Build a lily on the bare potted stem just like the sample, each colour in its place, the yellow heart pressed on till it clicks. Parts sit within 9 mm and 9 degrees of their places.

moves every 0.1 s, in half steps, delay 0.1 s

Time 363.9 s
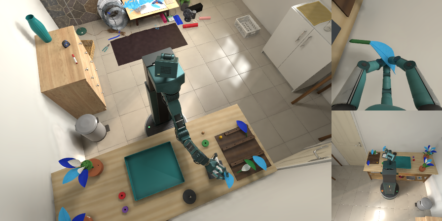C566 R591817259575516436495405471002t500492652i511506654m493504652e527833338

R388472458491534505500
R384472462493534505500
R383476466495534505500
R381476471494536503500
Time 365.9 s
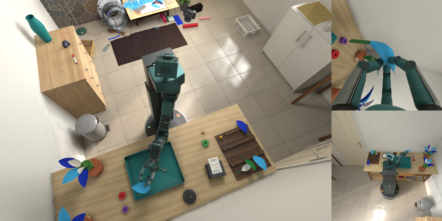C566 R457798253454510412477403501002t500492652i511506654m493504652e488832336

R389498544499536494500
R389498548499538494500
R390500552499538494500
R390502558497538494500
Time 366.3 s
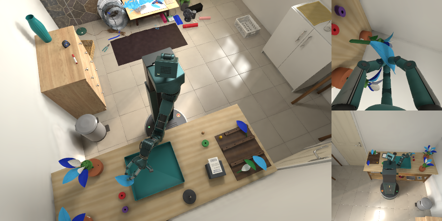C566 R432798263432513427473404508002t500492652i511506654m493504652e479830338

R393500562498538496500
R395500566498538496500
R398500569497538494500
R398500571495538495500
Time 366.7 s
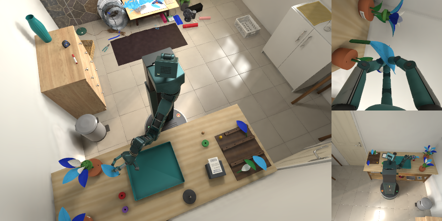C566 R408799277415514449473405517002t500492652i510506654m493504652e471829341

R400496573496538497500
R401496575496538499500
R403496575494538499500
R405496564492534501500
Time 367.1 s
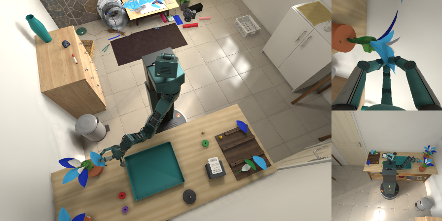C566 R386798294405515474478407528002t500492652i510506654m493504652e462825345

R407496548492528503500
R414494523493522505500
R421494500493514505500
R434496488491508507500
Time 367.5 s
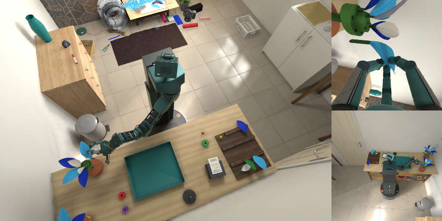C566 R366797303401512492486408537002t500492652i510506654m493504652e454820346

R446500487493504507500
R466512488495502505500
R485518494
R498516498
